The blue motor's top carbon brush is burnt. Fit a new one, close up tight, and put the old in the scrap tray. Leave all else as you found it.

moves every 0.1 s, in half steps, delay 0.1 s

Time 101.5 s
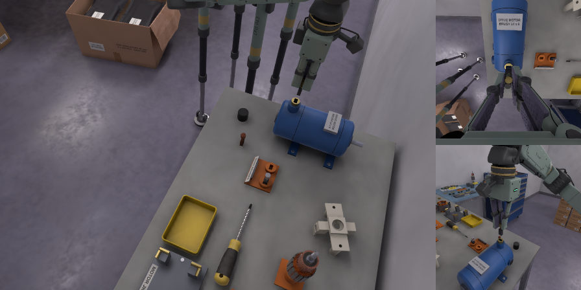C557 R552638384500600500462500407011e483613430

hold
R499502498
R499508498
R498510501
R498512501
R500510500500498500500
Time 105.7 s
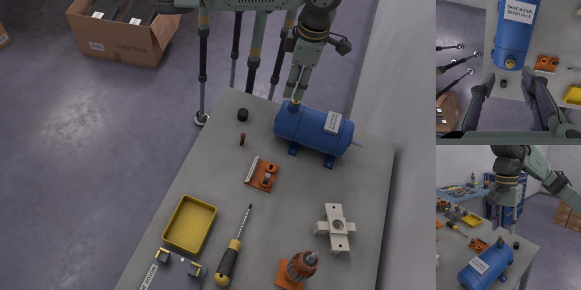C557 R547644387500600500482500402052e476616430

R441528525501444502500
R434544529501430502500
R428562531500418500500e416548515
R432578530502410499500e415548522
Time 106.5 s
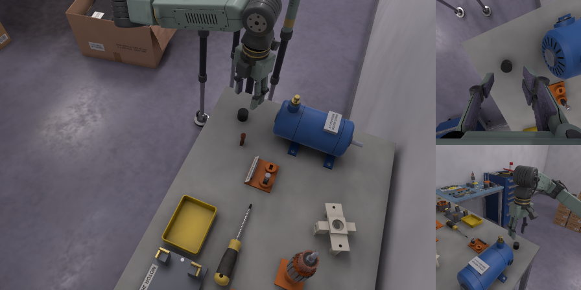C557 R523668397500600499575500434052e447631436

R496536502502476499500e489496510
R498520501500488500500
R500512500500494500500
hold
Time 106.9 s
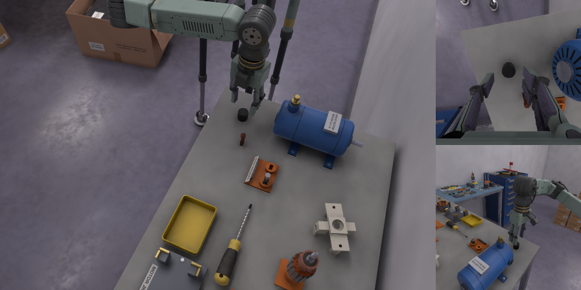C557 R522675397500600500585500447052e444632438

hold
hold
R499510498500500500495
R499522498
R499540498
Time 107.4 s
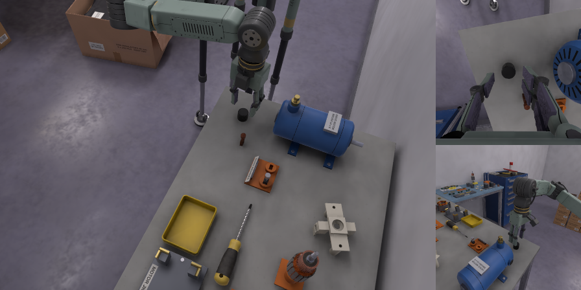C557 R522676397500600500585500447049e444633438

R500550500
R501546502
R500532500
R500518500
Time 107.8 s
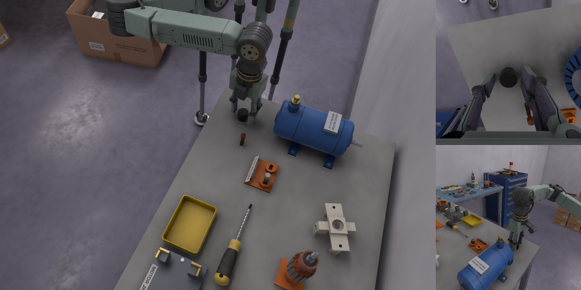C557 R522686397500600500585500447047e442637437

R500510500
R500504500
hold
R500500500500500500460
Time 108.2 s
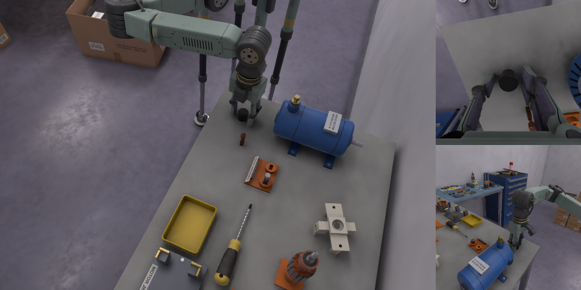C557 R522688397500600500585500447047e442639437

R500500500500500500460
R500500500500500500460
R500500500500500500460
hold
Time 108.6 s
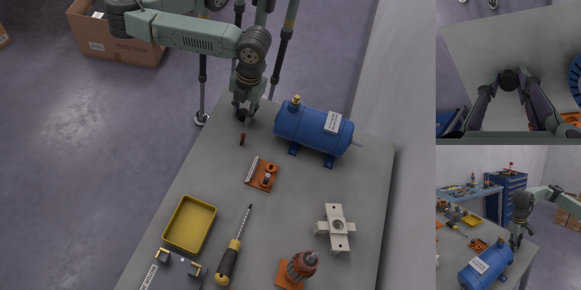C557 R522688397500600500585500447029e442639437

hold
hold
hold
hold
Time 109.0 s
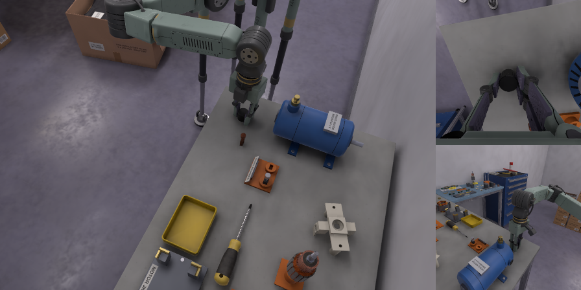C557 R522688397500600500585500447028e442639437

hold
R500484500500496500500
R500464500500490500500
R504434498500472500500
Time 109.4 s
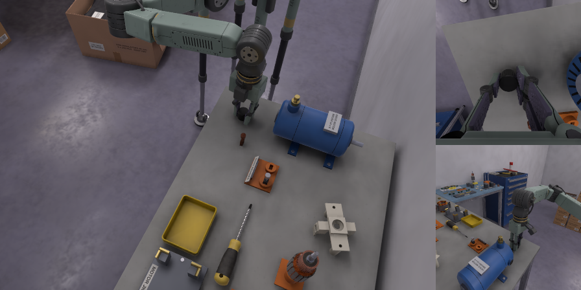C557 R522685397500600500586500449028e442638437

R509412496500452500500
R518392491501432502500
R530384487501420502500
R548384480500412500500e572444479
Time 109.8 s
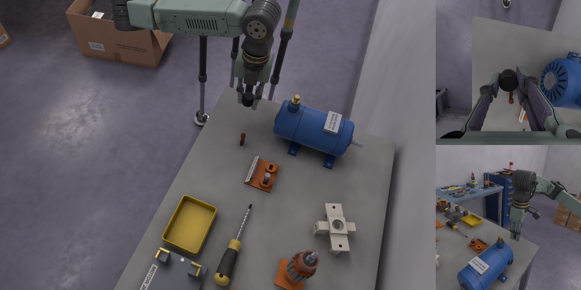C557 R525666396500600500599500485028e447633436

R561398474500412500500e584440480
R566420471498424501500
R566442471498436501500
R559462475498450501500
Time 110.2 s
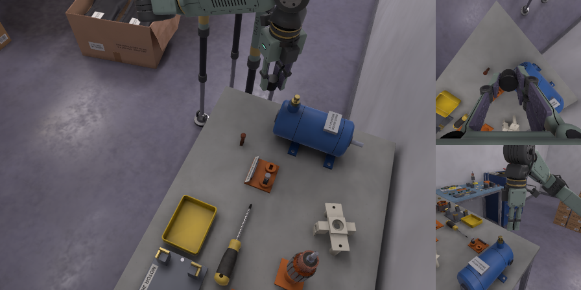C557 R537646390500600500591500542028e463622431

R554476478500460500500
R549494478499464498500
R547512479499466498500
R533534486498474501500
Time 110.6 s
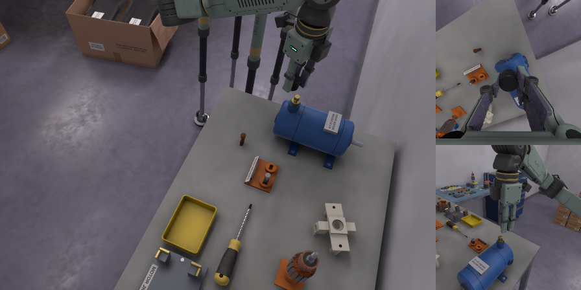C557 R548642386500600501573499568028e478621427

R514546493498484501500
R502544499
R499536498
R500524500
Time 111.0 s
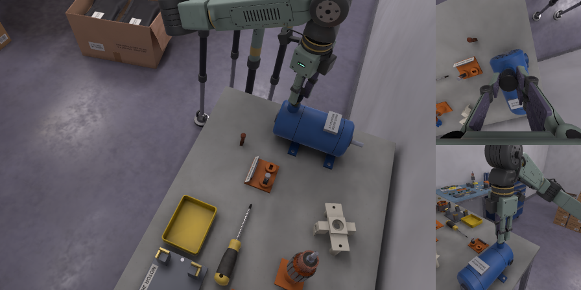C557 R551651384500600500566500575028e480625424

R500514500
hold
hold
R499502503500548500500
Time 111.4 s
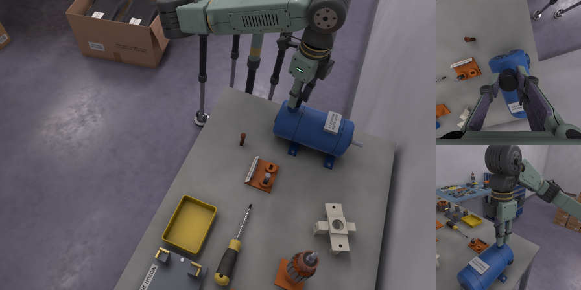C557 R552653384500600500566500575028e478627424

R499502503500598500500
R499502503500622500500
R501502502502620499500
R501502502502622499500
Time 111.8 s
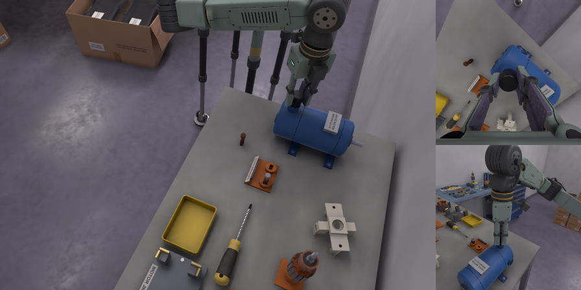C557 R552653384500600500598500518028e478624425

R501502502500622500500
R501502502500622500500
R501502502500622500500
R501502502500622500500e498490505
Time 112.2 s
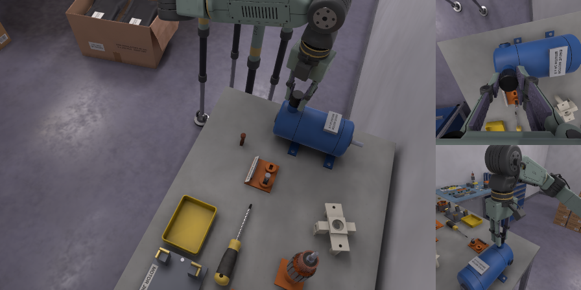C557 R552653384500600500576500435028e477619428

R501502502500622500500e498498501
R503502501500622500500e499504498
R503502501500622500500
R502502499500620500500e500502500
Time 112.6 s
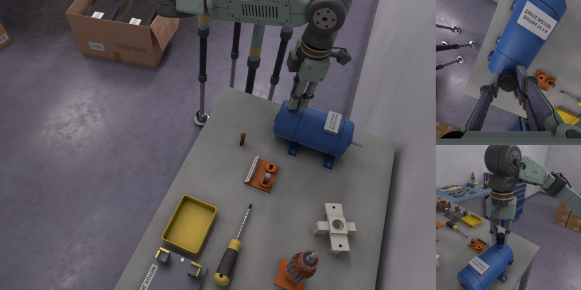C557 R552653384500600500498500400028e477617429

R502502499500620500500e498502501
R502502499500622500500e498508496
R502502499498622501500
R502502499498624501500e499504498
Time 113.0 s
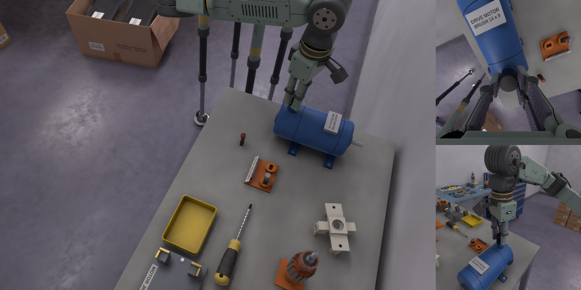C557 R552653384500600501422500438028e477617429

R500502500498620501500
R499502498500622500500e499506498
R499502498500622500500e499504498
R499502498498620501500e500502500
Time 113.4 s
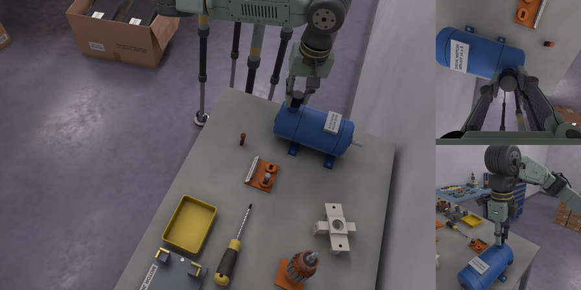C557 R552654384500600501402500522028e477617429

R500502500498620501500e498500501
R500502500500620500500e499502498
R498502501500622500500e499500498
R498502501500624500500
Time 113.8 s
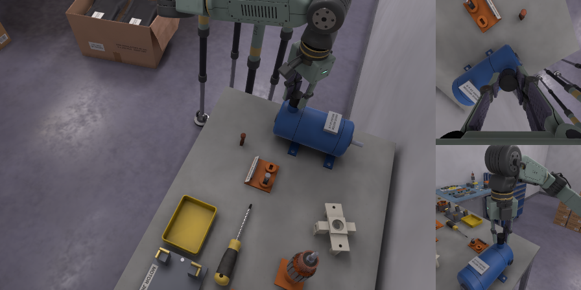C557 R552654384500600500454500589028e477618429

R498502501500614500500
R498502501500574500500
R498502501500528500500
hold
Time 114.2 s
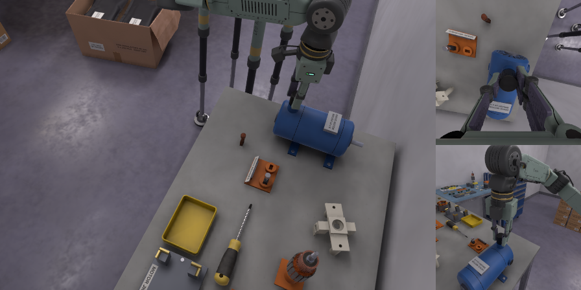C557 R552654384500600500518500598028e477614431

hold
R500500500500500500500
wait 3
R500500500500496500510
R500502500500486500509
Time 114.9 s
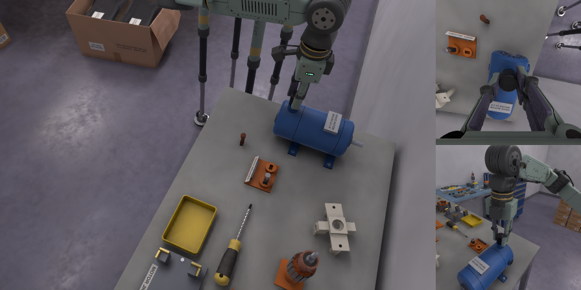C557 R552654384500600500519500598028e477614431

R500502500500448500500
R500500500500410500500
R501500502500388500500
R500500500500382500500
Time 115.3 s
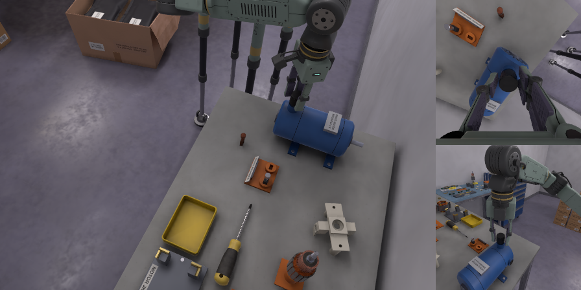C557 R552654384500600500474500597037e477616429

R500500500500380500500
R500500500500380500500
R500500500498384501500e505528484
R500500500500384500500
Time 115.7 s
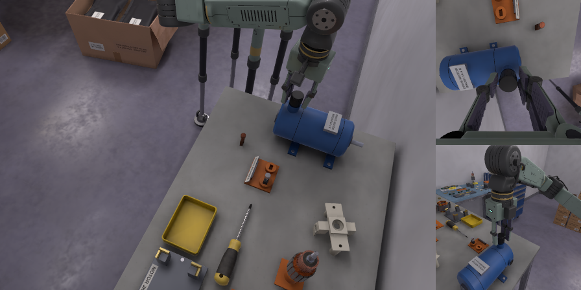C557 R552654384500600500410500543037e477622426

R500500500500384500500
R500500500500384500500
R501500502500386500500e502502499
R501500502500384500500
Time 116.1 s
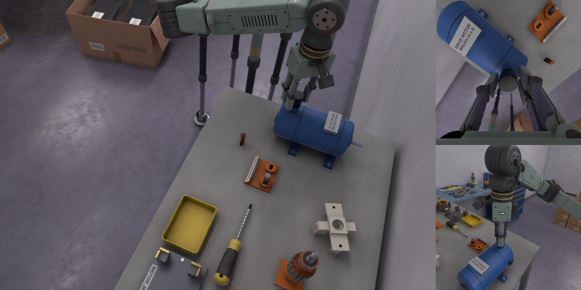C557 R552654384500600500408500462037e478627424

R500500500498382501500e502502499
R500500500500382500500e499494503
R500500500500382500500
R500498500500382500500e501504497
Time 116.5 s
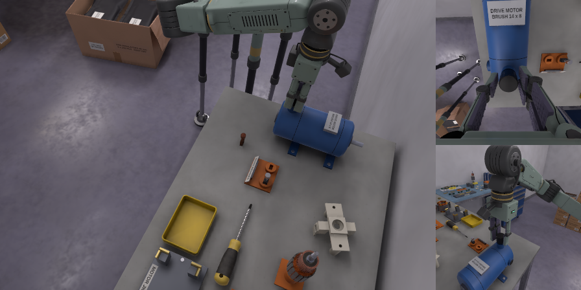C557 R552654384500600500468500405037e478627424

R500502500500384500500e499494503
R500500500500382500500
R500498500500384500500e500500500
R500500500500382500500e501494502
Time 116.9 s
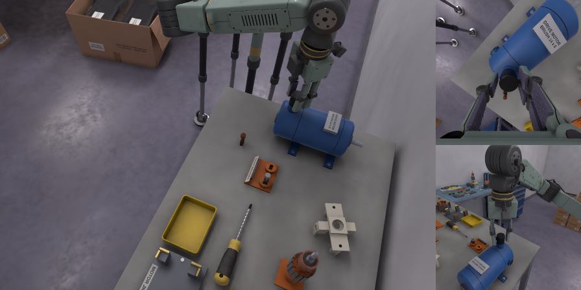C557 R552654384500600500550500414037e478626424

R500500500500384500500
R500500500500384500500e500502500
R499500498500382500500e500498500
R500500500500384500500
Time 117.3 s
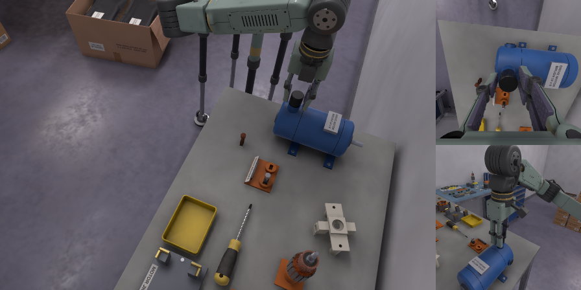C557 R552654384500600500598500481037e478627424

R500500500500384500500
R500500500500386500500e500500500
R500500500500408500500e498488505
R500500500500436500463
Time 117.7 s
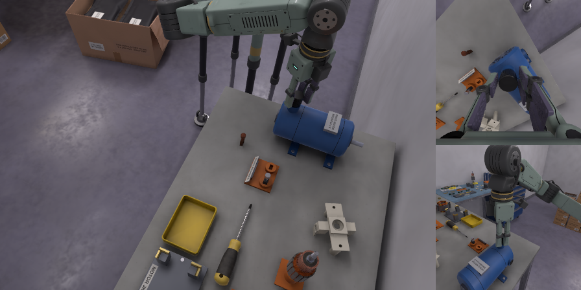C557 R552654384500600500581500559037e478628423

R500500500500468500500
R500500500500500500500
R500500500500550500500
R500500500500594500500
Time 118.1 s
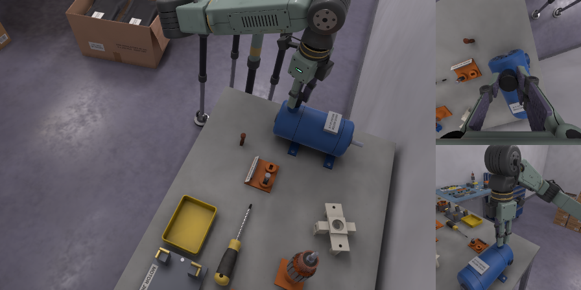C557 R552654384500600500571500570029e478627424

R500500500500618500500
R500500500500622500500
R500500500500622500500
R500500500500624500500
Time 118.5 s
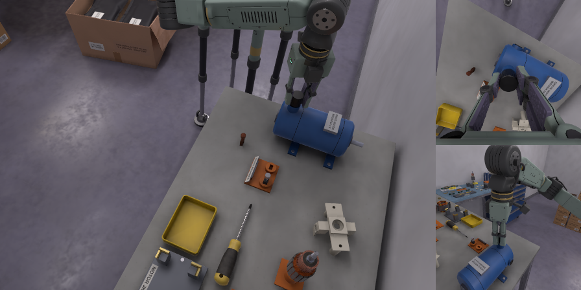C557 R552654384500600500600500494028e477623426

R500500500500622500500
R500500500500622500500e500482509
R500500500500622500500e503488505
R500500500500620500500e502492504
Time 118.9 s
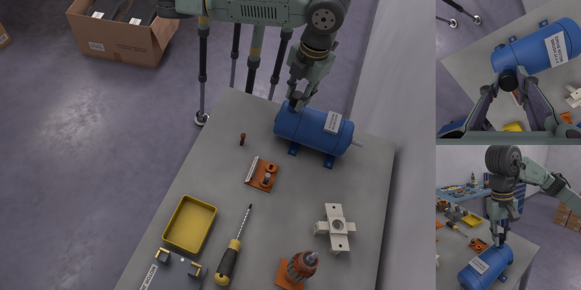C557 R552654384500600500558500419028e477618428

R500500500500620500500e502500499
R500500500500622500500e502500499
R500500500500620500500e501504497
R500500500500622500500
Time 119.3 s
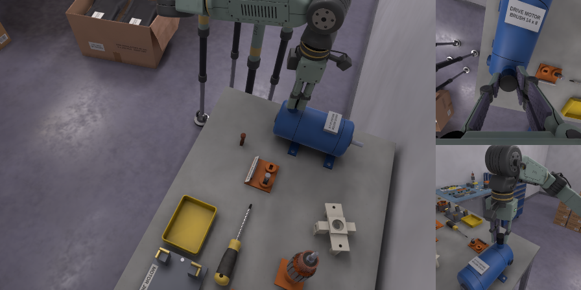C557 R552654384500600500476500403028e477617429

R500500500500622500500e502500499
R500500500500622500500e500500500
R500500500500622500500e500508496
R500500500500620500500
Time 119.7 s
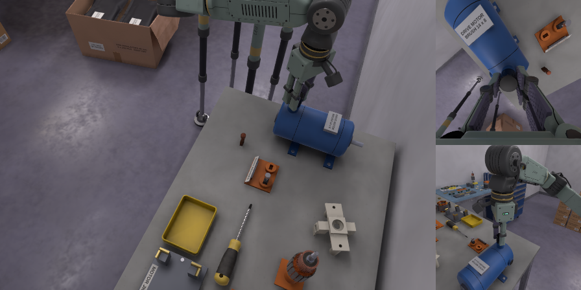C557 R552654384500600500409500458028e477617429

R500500500500620500500e500500500
R500500500500622500500e498500501
R500500500500622500500e499506498
R498500501500622500500e498500501
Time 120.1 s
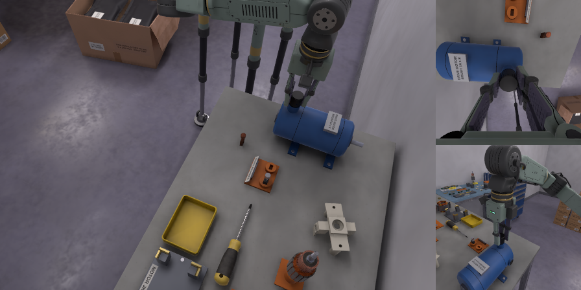C557 R552654384500600500410500543028e477617429

R498500501500620500500e499504498
R498500501500622500500e498500501
R500500500500622500500
R500500500500614500500
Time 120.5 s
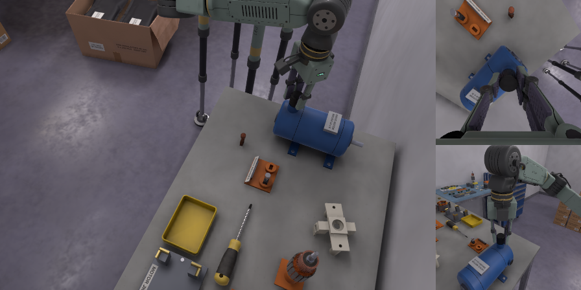C557 R552654384500600500464500593028e477618429

R500500500500574500500
R500500500500528500500
hold
hold
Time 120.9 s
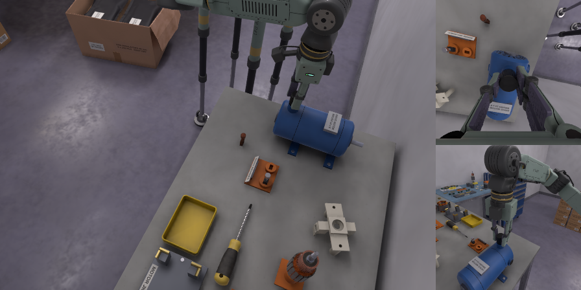C557 R552654384500600500518500598028e478614431

R500500500500498500510
R501500502500488500509
R500500500500450500500
R500500500500408500500
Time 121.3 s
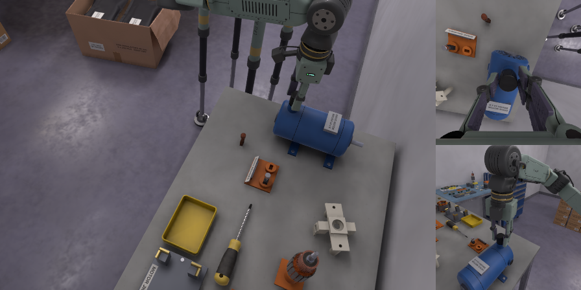C557 R552654384500600500510500599037e477614431

R500502500500388500500e497534481
R500500500500384500500
R500500500500382500500
R500500500500382500500
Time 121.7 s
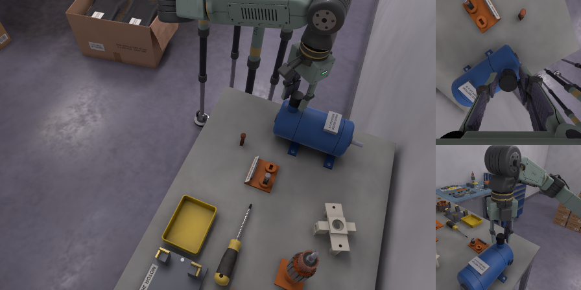C557 R552654384500600500436500577037e477620427

R500500500500384500500
R500500500500384500500
R500500500500384500500
R500502500500384500500
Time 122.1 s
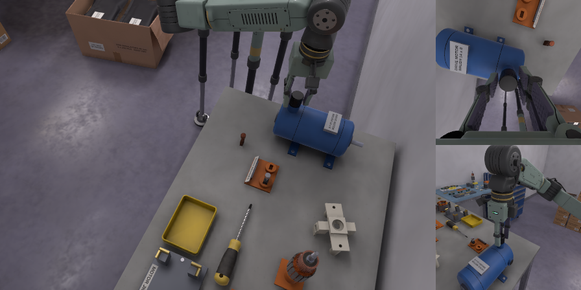C557 R552654384500600500400500503037e478625425

R500500500500382500500e501504497
R500500500500382500500
R501498502500384500500e500500500
R500502500500384500500e499496503
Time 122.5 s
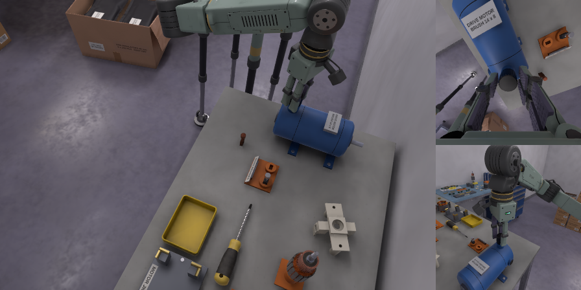C557 R552654384500600500425500434037e478627424

R500500500500384500500
R500500500500382500500e500498500
R500500500500384500500e499494503
R500500500500384500500
